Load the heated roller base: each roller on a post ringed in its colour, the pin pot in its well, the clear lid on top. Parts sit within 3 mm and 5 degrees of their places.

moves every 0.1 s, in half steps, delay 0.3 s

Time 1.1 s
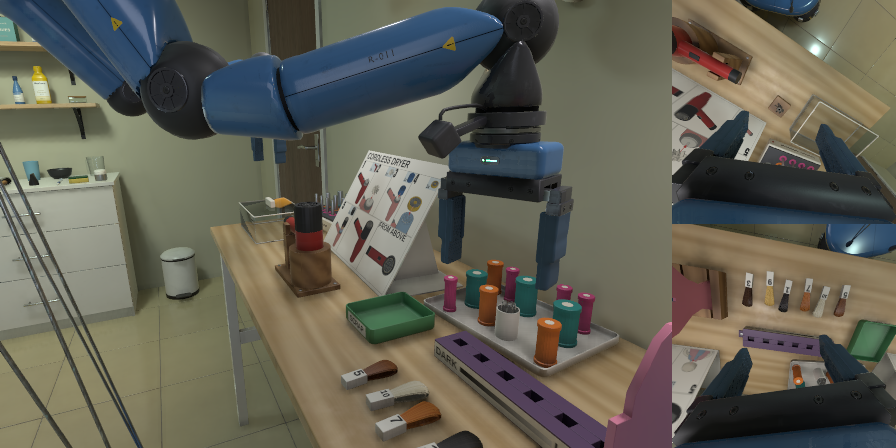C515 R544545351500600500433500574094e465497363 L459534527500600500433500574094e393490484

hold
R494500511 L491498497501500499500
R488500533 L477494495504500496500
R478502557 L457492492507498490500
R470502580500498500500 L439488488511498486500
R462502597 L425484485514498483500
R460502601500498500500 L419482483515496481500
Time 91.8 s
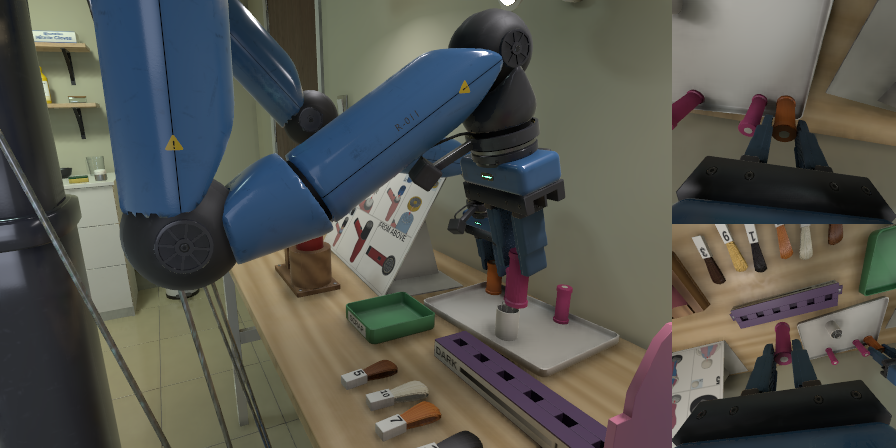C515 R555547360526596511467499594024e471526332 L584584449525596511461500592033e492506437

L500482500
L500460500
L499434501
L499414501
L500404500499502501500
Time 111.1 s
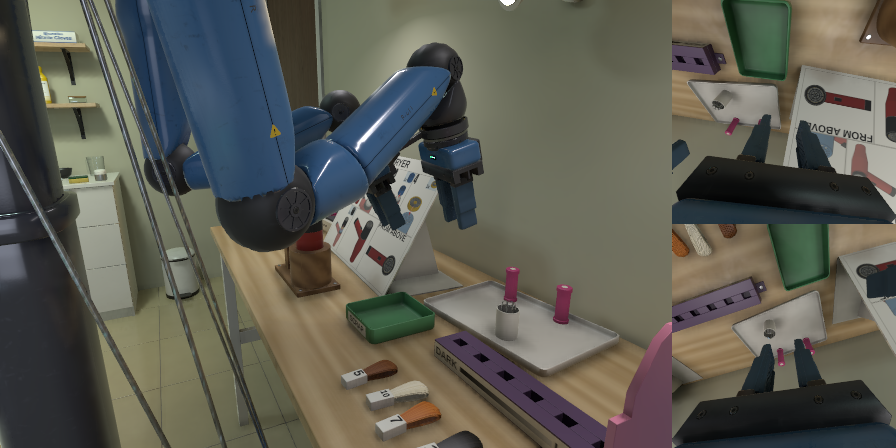C515 R552547408525596513472494596030e485525351 L530557441542591503474509596037e428526439

hold
hold
hold
hold
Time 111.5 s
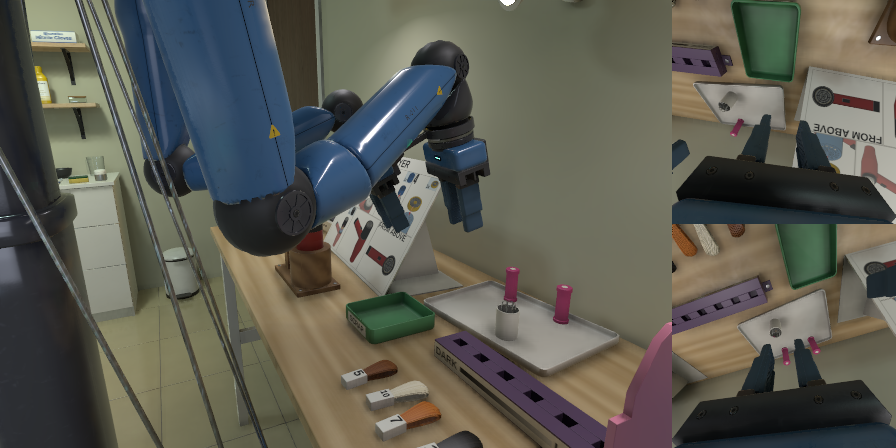C515 R553547405525596513473494596030e485525348 L531557438542591503475509596037e430526436

hold
R517508503500498500500
R535518509499496499506
R555528515499494499500
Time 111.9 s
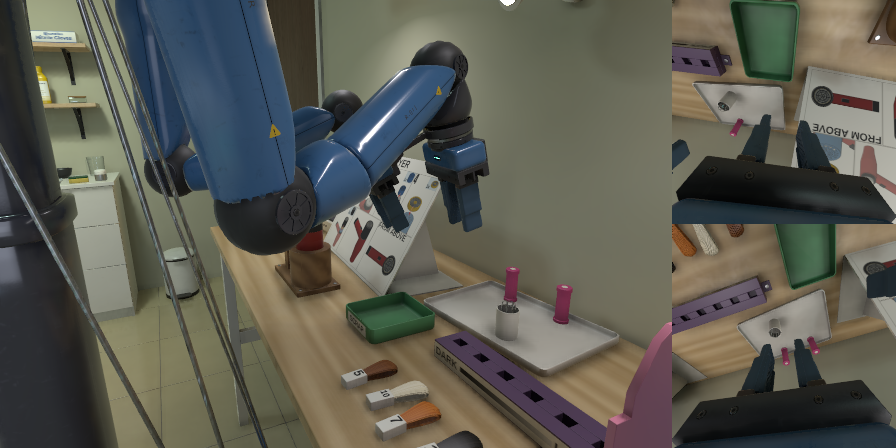C515 R553547405525596513473494596030e485525348 L531557438542591503475509596037e430526436

R574536516497492500500
R585540519497492500500
R589542520499490499500
R588544519497490497500
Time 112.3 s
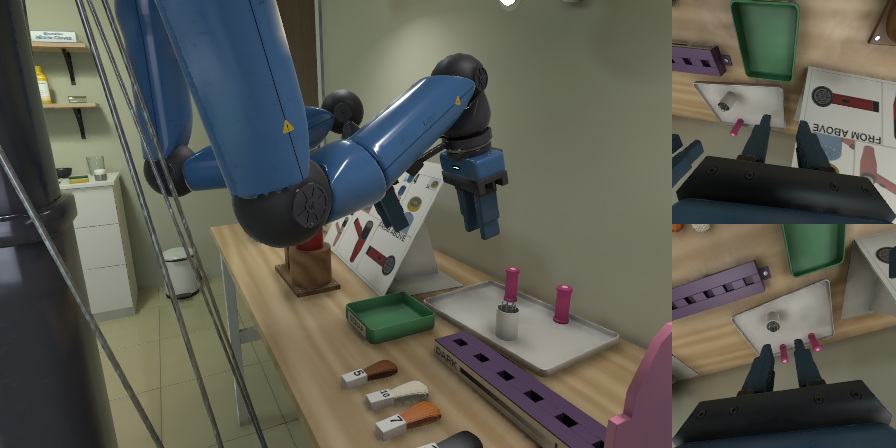C515 R560551407525596513470495595030e489523350 L531557438542591503475509596037e430526436

R588542519497490497500
R588542522497490497500
R584542520499490499500
R571538516500492497500
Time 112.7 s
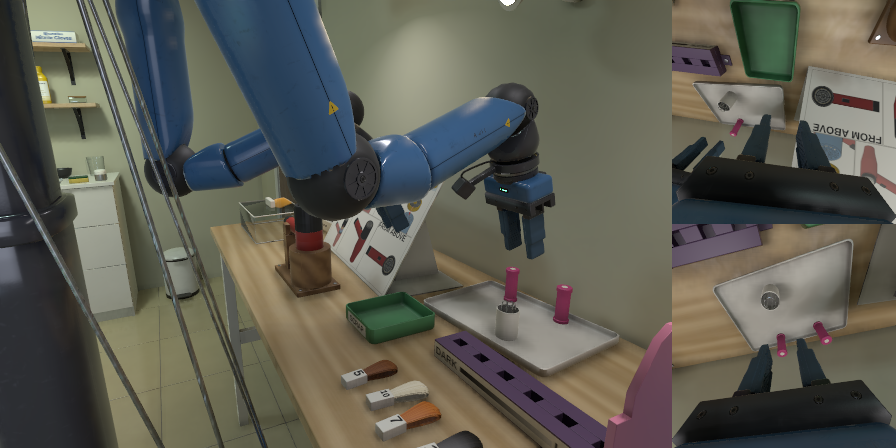C515 R582562412524596512462498593036e502519357 L531557438542591503475509596037e430526436

R555532512500494497500
R530526507
R511520503
R501512501
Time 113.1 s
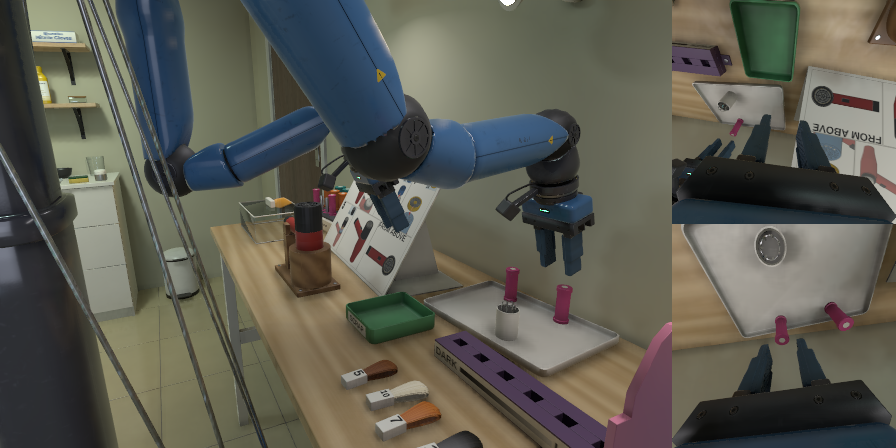C515 R599572415524596512456499590036e516510364 L531557439542591503475509596037e430526436

hold
hold
hold
hold
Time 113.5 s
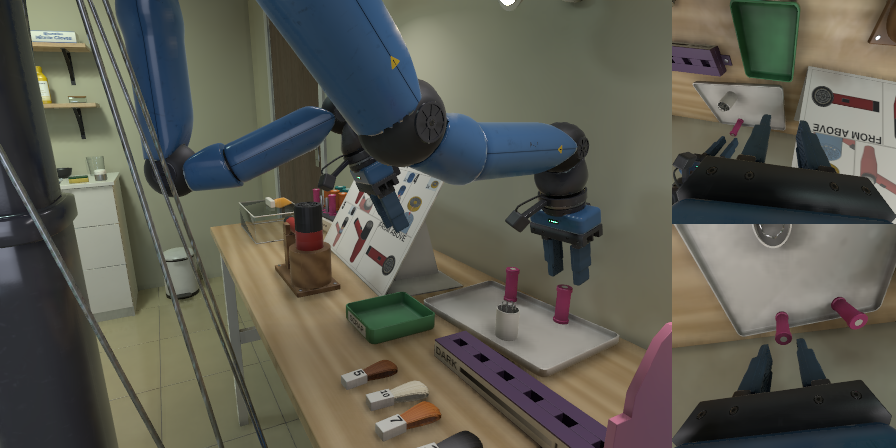C515 R602575416524596513455500589036e521506366 L531557438542591503475509596037e430526436

hold
R500510500499498499500
R500522500
R499534501
R500540503500500500484
R501530501
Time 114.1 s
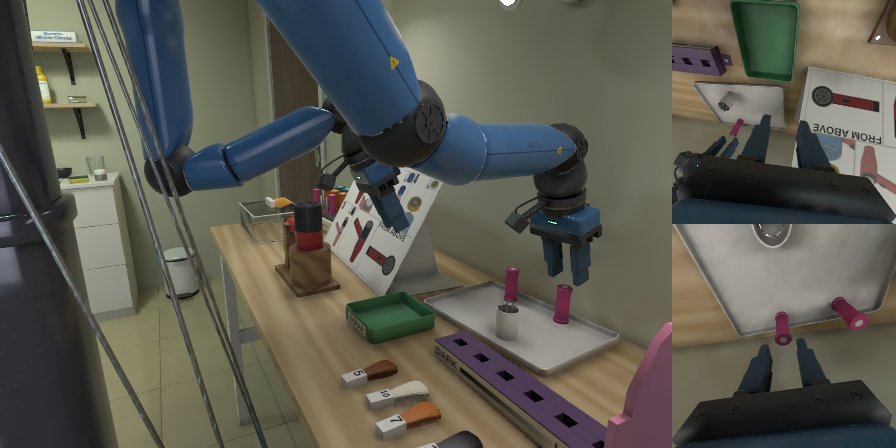C515 R602576416525596512455500589036e521506367 L531557438542591503475509596037e430526436

R500516500
hold
hold
hold
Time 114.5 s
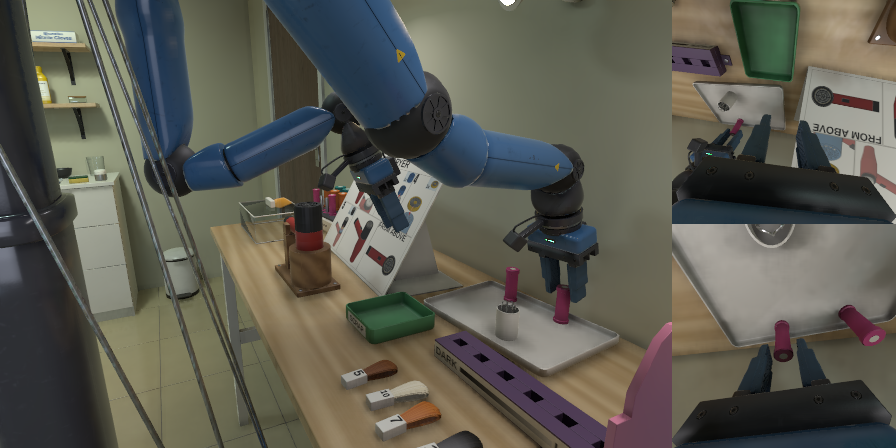C515 R602584416525596512454500589036e523504368 L531557438542591503475509596037e430526436

hold
hold
hold
R497480497
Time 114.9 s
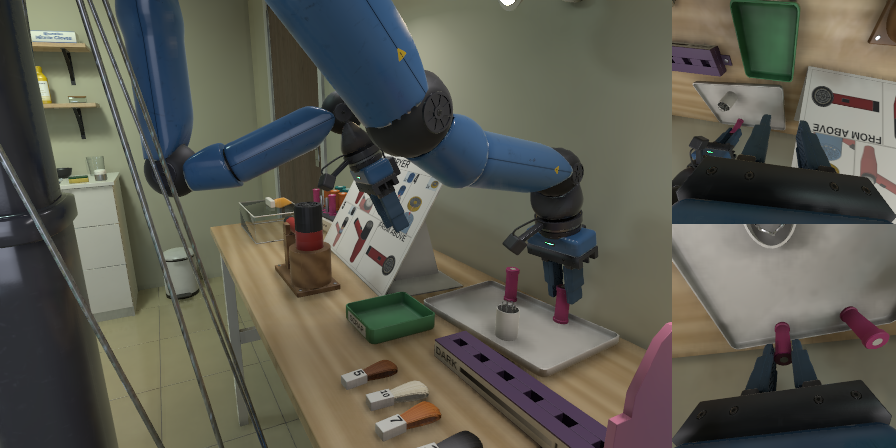C515 R602585416525596512454500589024e523504368 L531557438542591503475509596037e430526436

R494460492 L500500497
R480444478500502500500 L498498482
R464432462500504500500 L502498466501500501500
R451434447500506500500 L526500464501502504500
R444444434500506500500 L555500472501502504500
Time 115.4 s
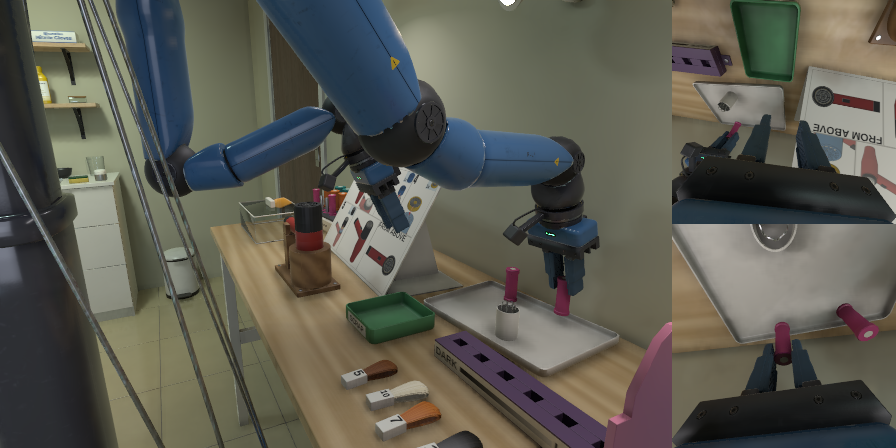C515 R601579415525596512455500589024e521506367 L531557438542591503475509596037e430526436

R440456430501506501500 L582500488501502507500
R438464429500508503500 L600500500501504507500
R435468426499508501500 L606500511501504507500
R434470424500508500500 L603500517501504507500
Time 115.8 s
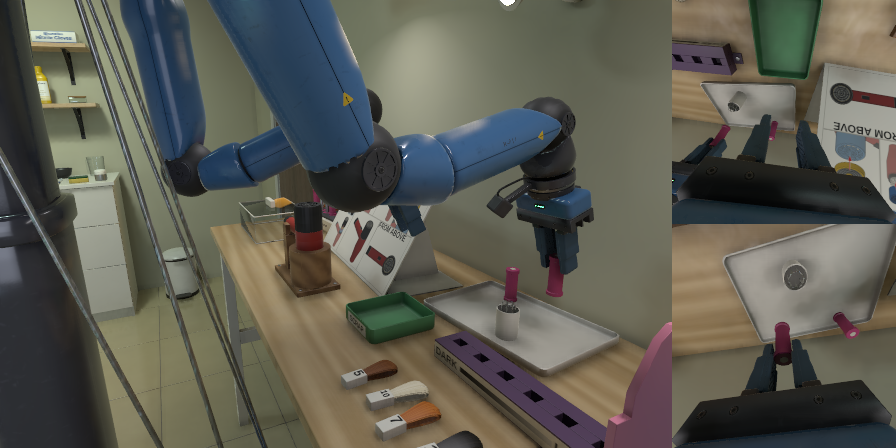C515 R589565403526596512458500591024e508517357 L539557431539592503475507597037e438526436

R433472426500508500500 L602502521503504506500
R431472424499508501500 L602506521503502506500
R431470424499508501500 L598520520503502506500
R435472426500508500500 L594536519503504506500
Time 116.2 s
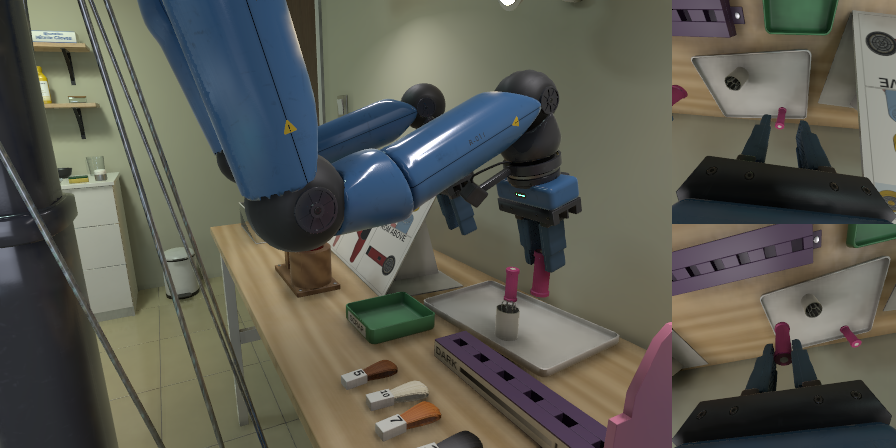C515 R575557387527596511464499593024e493523346 L563557434534594503478504597037e462521435

R440474430500506500500 L571554516503504506500
R443476436499506501500 L547566512501502504500
R456482451 L521560507500502503500
R471488469 L504542501
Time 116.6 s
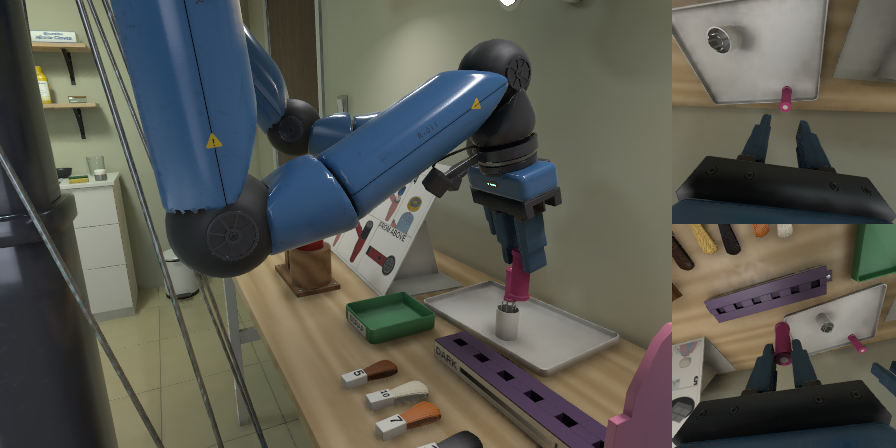C515 R560551370528596510469499595024e477526338 L585563437529596505480501598037e485509435

R486494486 L499522501
hold
hold
L500502500
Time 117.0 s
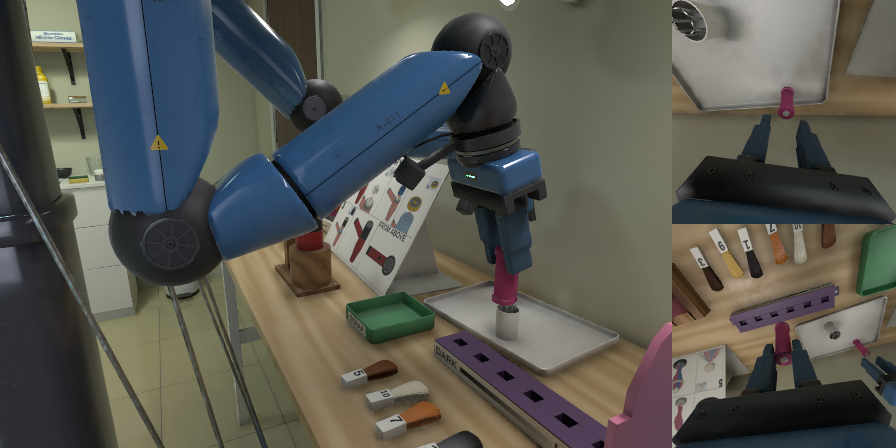C515 R552547361527596509471499596024e468526334 L589575438527596505481500598037e495502436

hold
R499500499 L499500499
L497508500
L499520501
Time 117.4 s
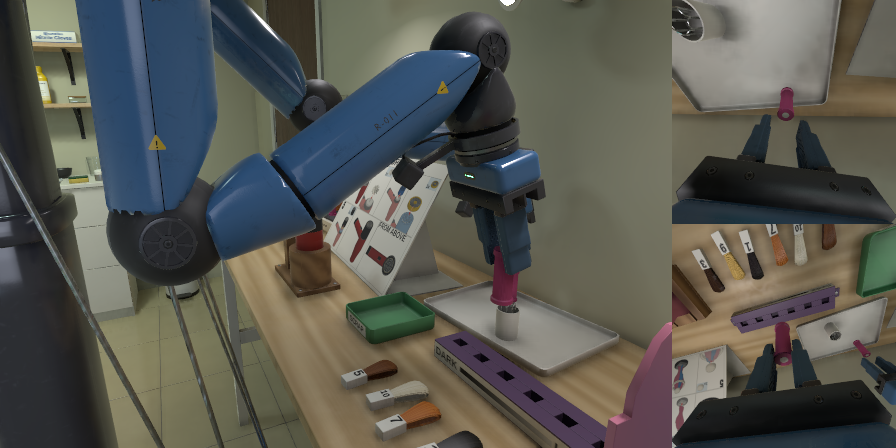C515 R552547361527596509471499596024e467526334 L589575439527596505481500598037e495502436

L501534501
L500542500500500500483
L499532501
L500514500
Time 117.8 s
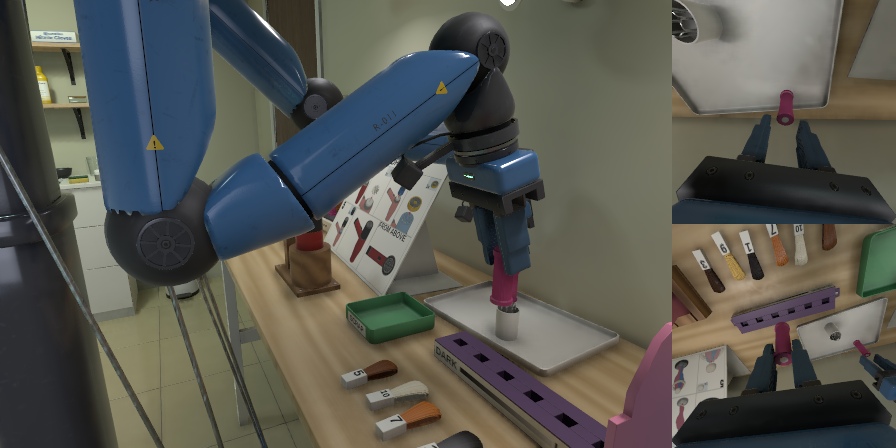C515 R551547361527596509471499596024e467526334 L589579439527596505481500598037e495501436

L499504499
hold
hold
hold
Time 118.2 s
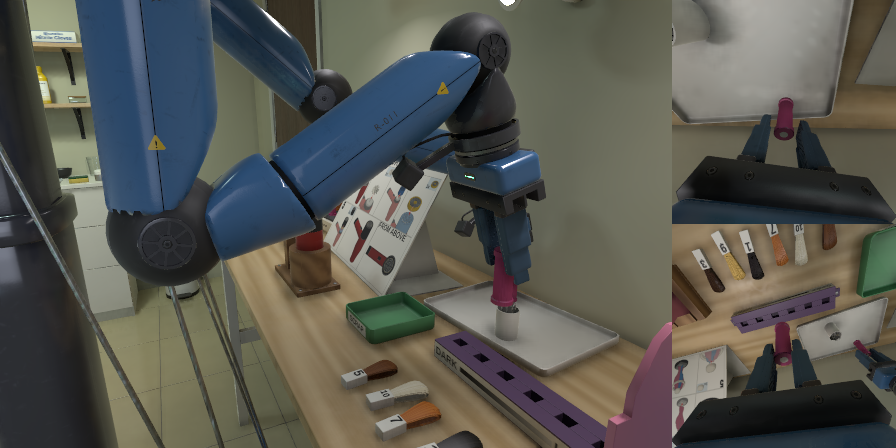C515 R552547361527596509471499596024e467526334 L589584439527596505481500598037e499498436

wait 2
L497480500
L491458494
L473444485501500501500
L457436475500500503500
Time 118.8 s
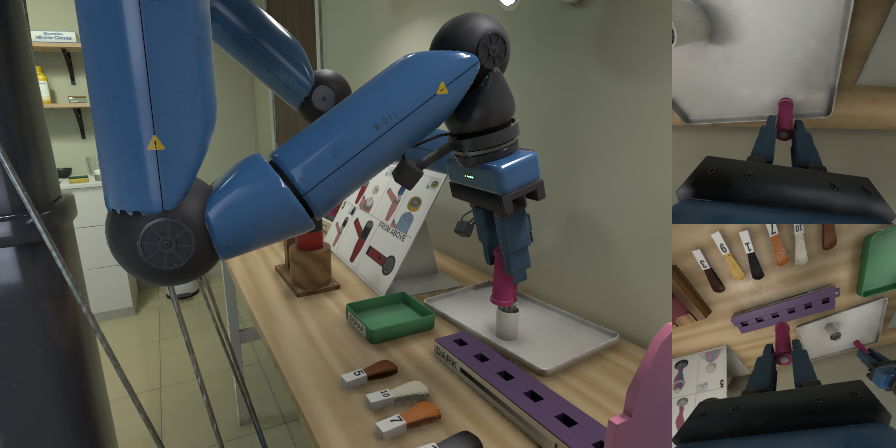C515 R551547361527596509471499596024e467526334 L589585439527596505481500598024e499498436

L442438465500500506500
L426442456500502508500
L416450451499504510500
L413458449497502509500
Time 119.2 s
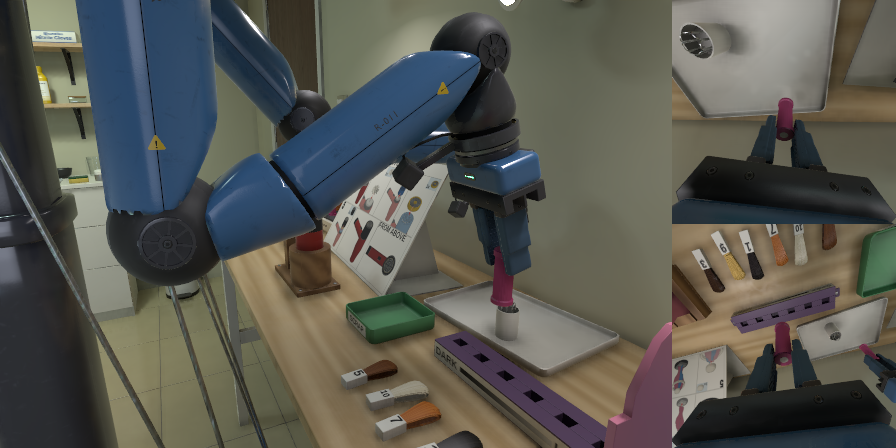C515 R552547361527596509471499596024e467526334 L583573436526596505481500598024e488507435

L410466446499502510500
L407468446499502510500
L410470449499502510500
L416472451499502510500
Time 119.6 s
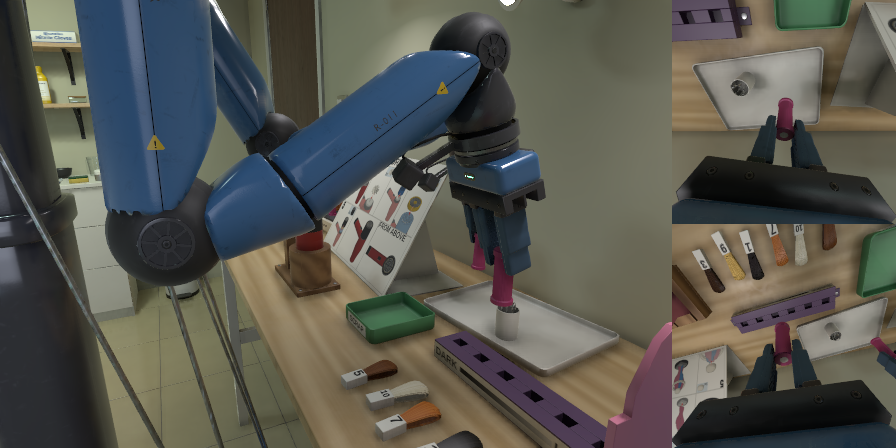C515 R551547361527596509471499596024e467526334 L566561425521598504483500599024e474516432

L433478460499502507500
L454484472
L476492485
hold
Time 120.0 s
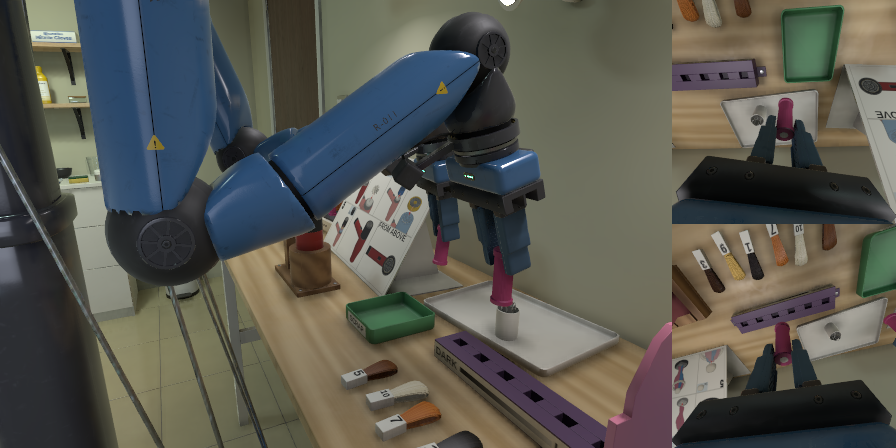C515 R551547361527596509471499596024e467526334 L548555416516599503484499599024e463521429

hold
hold
B500503501
B501509503
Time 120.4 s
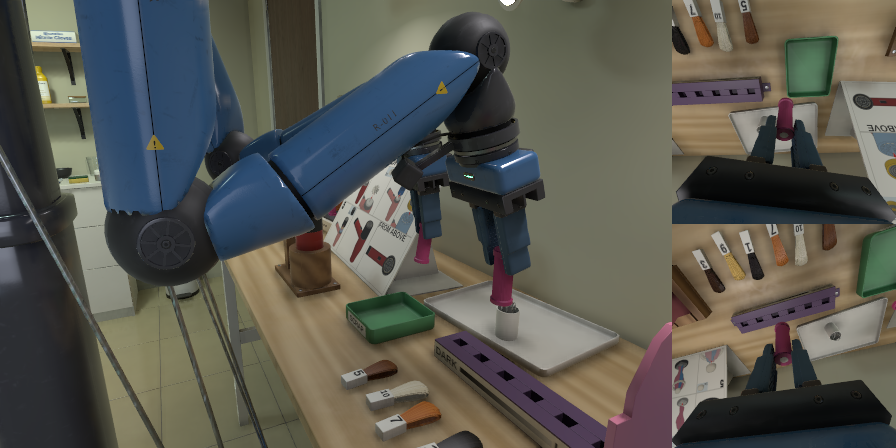C515 R551547361527596509471499596024e467526334 L540552411514599503485500599024e459522429

L499498501 B503516506
B504523509
B504531512
B505538515
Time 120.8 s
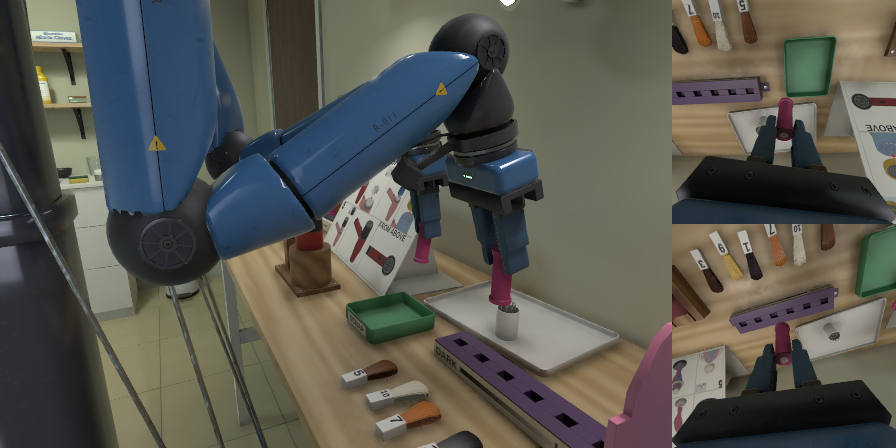C515 R551547363527596509471499596024e467526336 L539552412513599503485499599024e459522431

B506544517
B506550519
B507555521
B507558522
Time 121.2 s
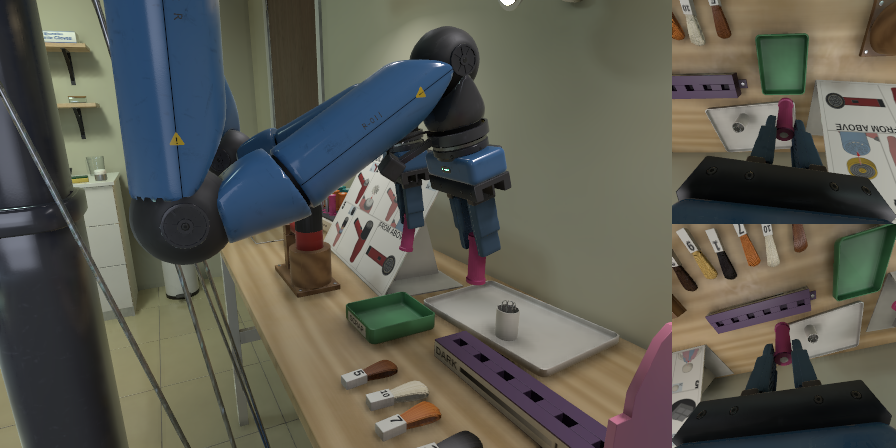C515 R549547380527596510467499594024e465526350 L535552429513599503481499598024e454522444

B508562524
B508565525
B508567526
B508568526
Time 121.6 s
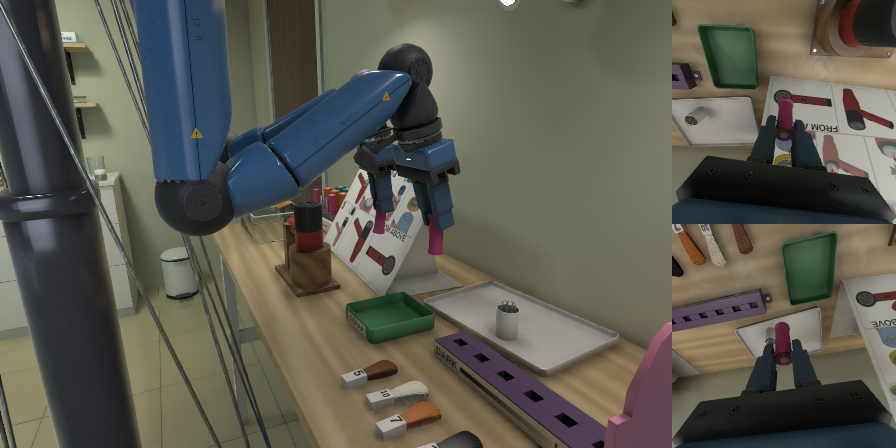C515 R542547411526596512461499592024e460526376 L525552459513599504475499597024e443522469

B508568526
B508567526
B508565525
B508562524
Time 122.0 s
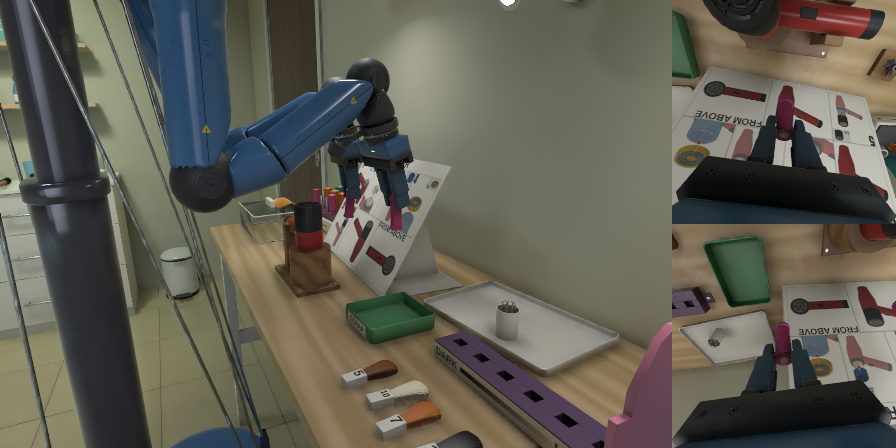C515 R532547444525596513455499589024e452526407 L512552490513599505468500595024e427522498

B508559523
B507555521
B506550519
B506545517
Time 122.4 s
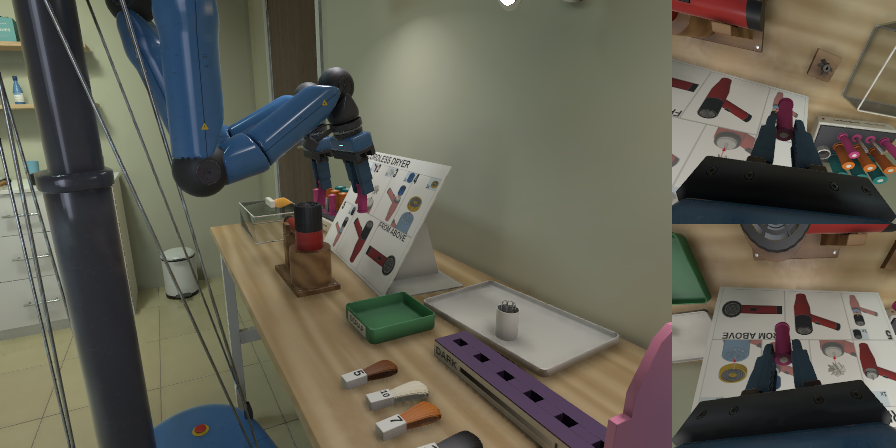C515 R516547484524596515447500585024e442526436 L492552529513599506460500592024e410522526

B505539515
B504532512
B504524510
B503517507
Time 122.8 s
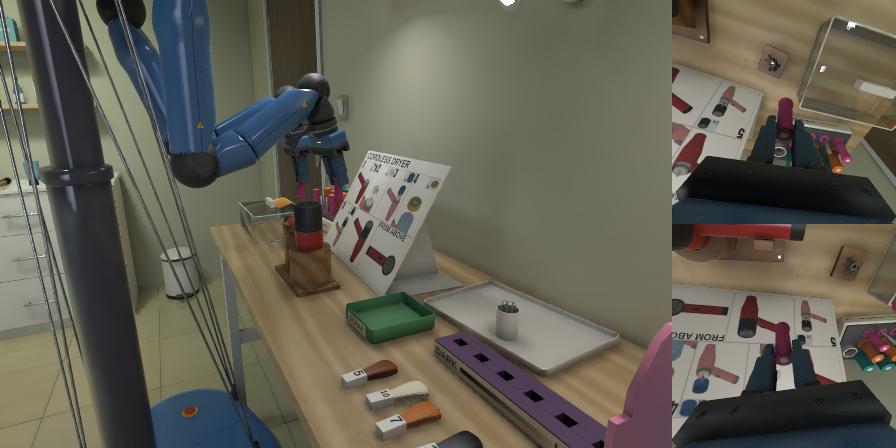C515 R504547511523596517442500582024e432526459 L477552555512599506454500589024e395522546

R504500496501500501500 B501510504
hold
hold
L514500514501500499500
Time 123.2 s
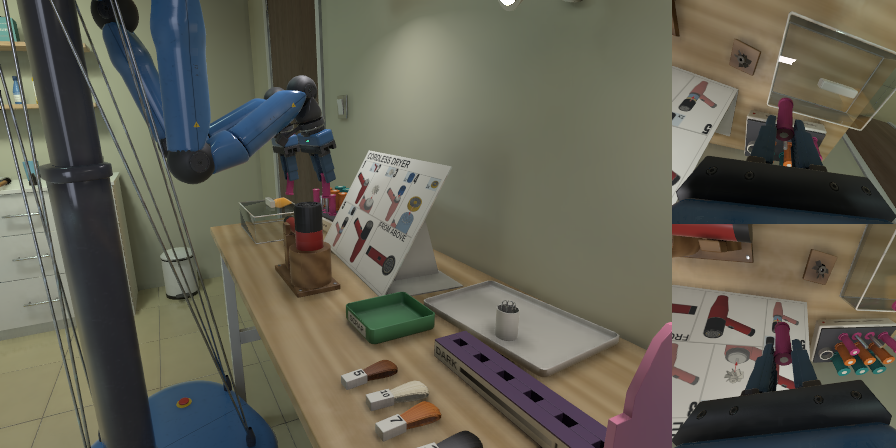C515 R497547525523596517440500580024e427526470 L468552567512599507452500587024e387522556

L529502536503498497500
L542504560504498493500
L556506577504496490500
L562506586506496489500
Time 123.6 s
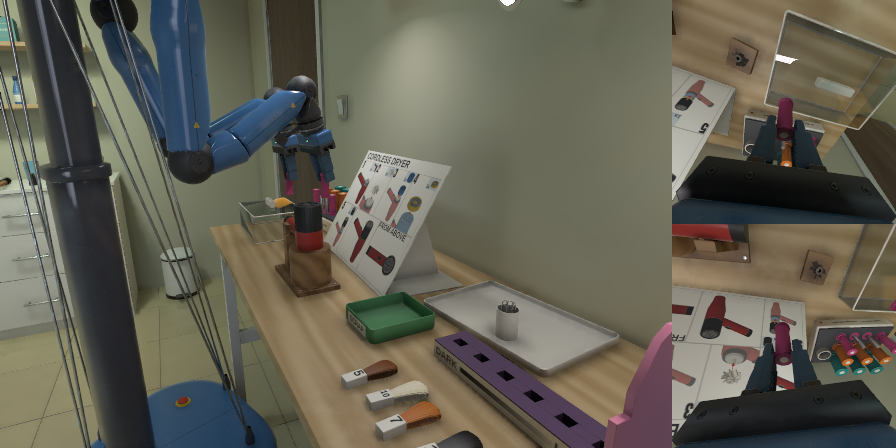C515 R496547525522596518439499579024e427526471 L468552568512599507451500587024e387521557

L563506584508496489500
L555506573507496490500
L543508556506498491500
L526514534
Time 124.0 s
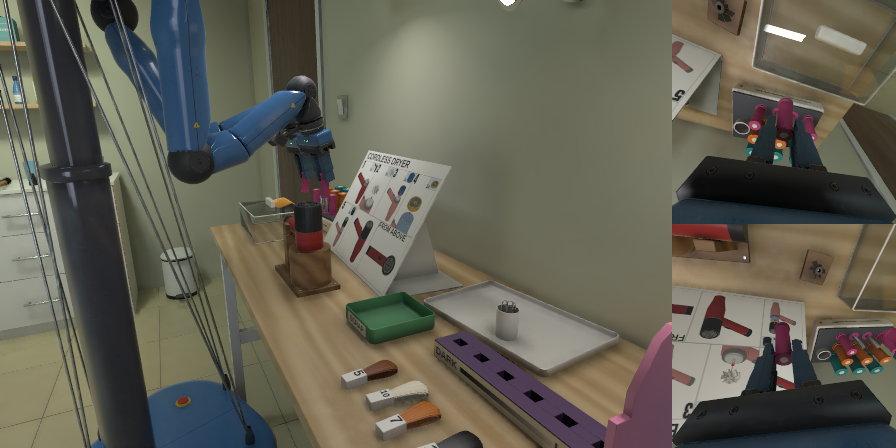C515 R496547526522596518439499580024e427526471 L481554585518598511449500586024e395518562

L510518515
L501512504
L497504500
hold
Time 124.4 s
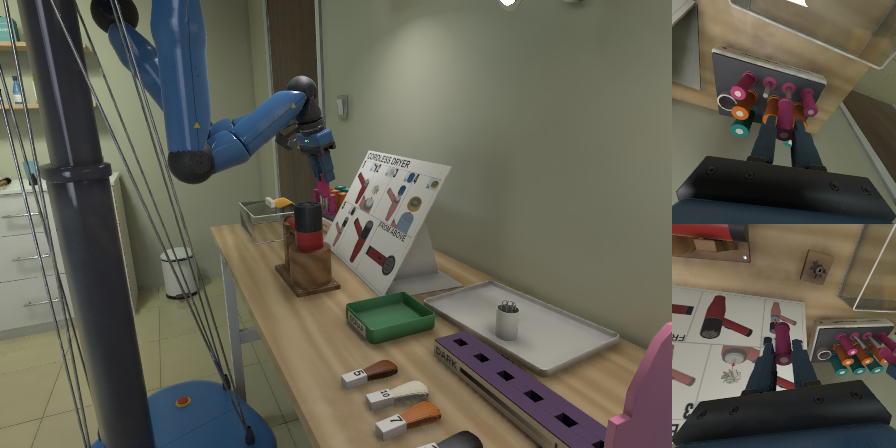C515 R496547525522596518439499580024e427526471 L491556597523596515448500585024e402514567

hold
L499504501
L499510504
L500518503
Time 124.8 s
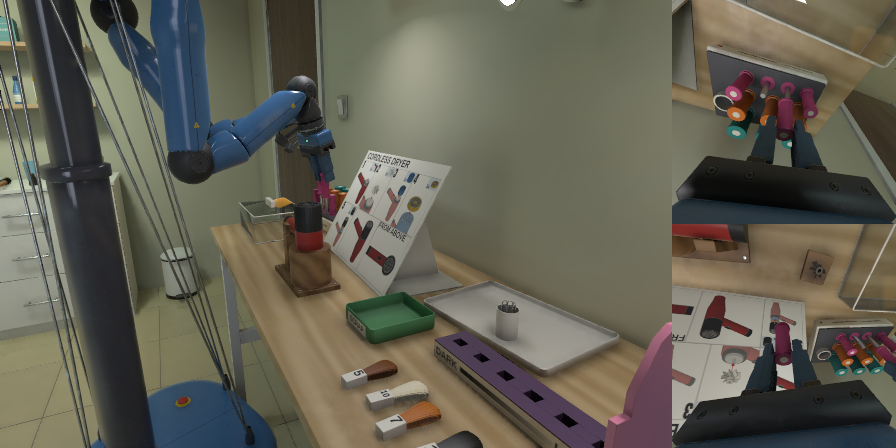C515 R496547525522596518439499580024e427526471 L491558598523596515448500585024e401514567

L500524500
L499532499
L499540499
L500540500
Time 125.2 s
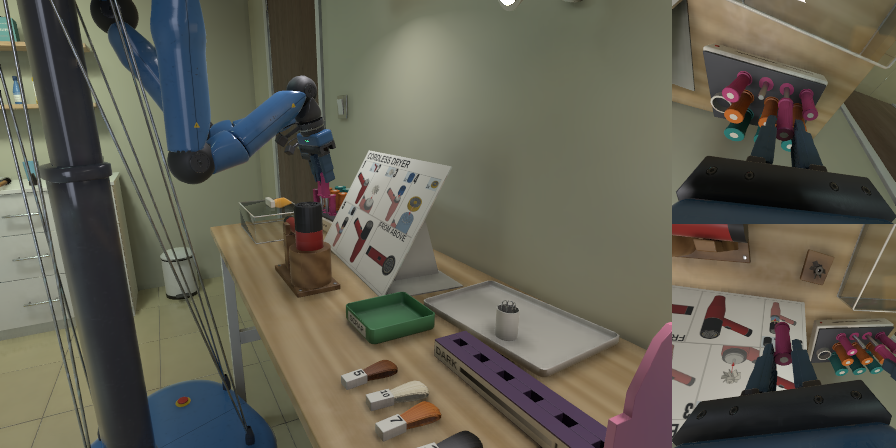C515 R496547525522596518439499580024e427526471 L491560598523596515448500585024e401515567

L500534500
L500522500
L499512499
L499506499
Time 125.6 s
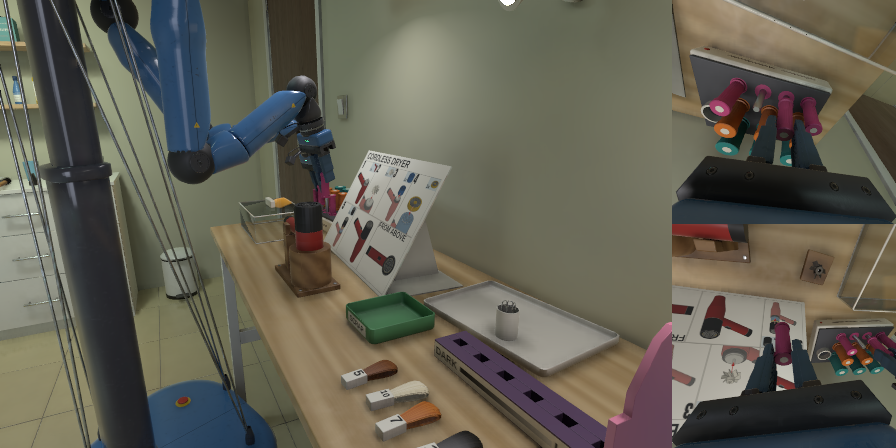C515 R496547525522596518439499580024e427526471 L491569598523596515448499585024e400515567

hold
hold
L500500500500500500510
L500500500500500500506
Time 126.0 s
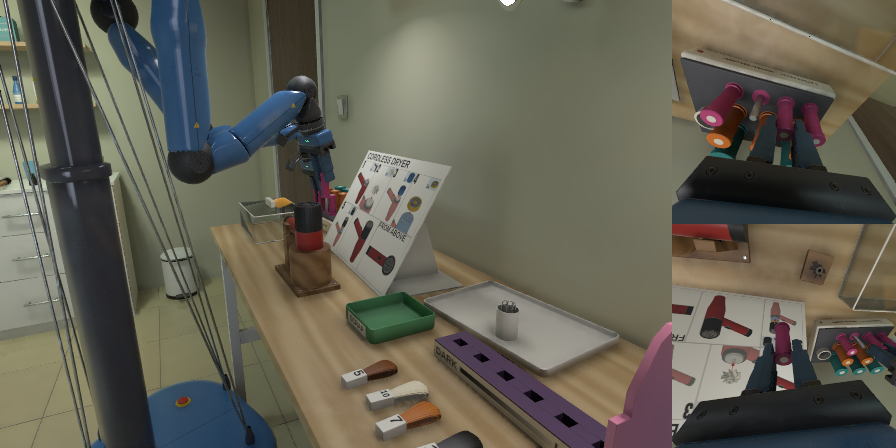C515 R496547526522596518439499580024e427526471 L491572598523596515448500585024e400515567

hold
hold
hold
hold
hold
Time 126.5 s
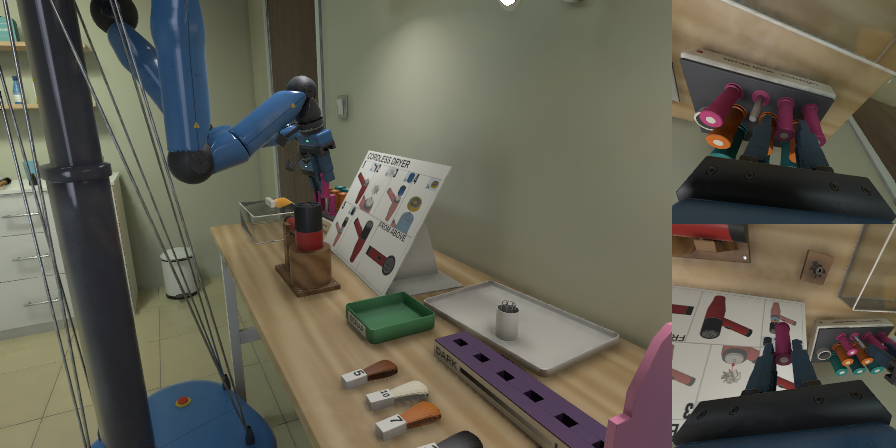C515 R496547525522596518439499580024e427526471 L491573598523596515448500585034e400515567

hold
hold
hold
L499498501
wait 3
L499480499
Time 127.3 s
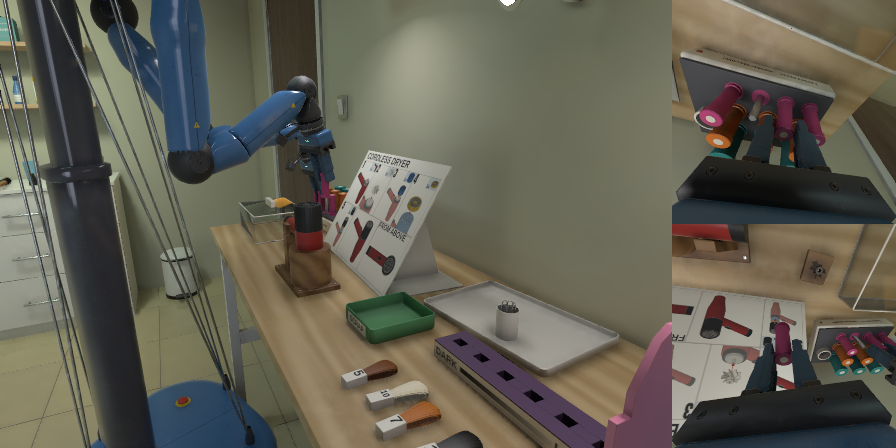C515 R496547525522596518439499580024e427526471 L491572598523596515448500585030e400515567

R500500503 L497458500
R499500518 L492438500
R499502535500502500500 L480426500499498499500
R498504559500506500500 L458434501500496494500
R498504579500508500500 L432454501501494493500
